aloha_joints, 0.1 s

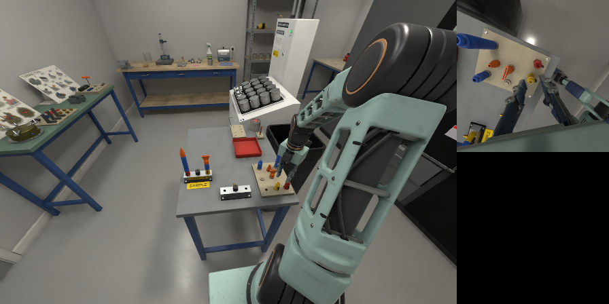R joints 41 25 18 113 -11 44 -144, 426 -197 101, 0 -1 -100, -80 -60 0, 36. Torso joints 399. Base. Camera 3 124 663, 74 -10 -67, -14 -99 0
[0.720, 0.430, 0.315, 1.965, -0.194, 0.775, -2.508, 0.26, 0.399, 0.000, 0.000, 0.000]

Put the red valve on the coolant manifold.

[0.819, 0.453, 0.398, 1.947, -0.250, 0.785, -2.879, 0.26, 0.399, 0.000, 0.000, 0.000]
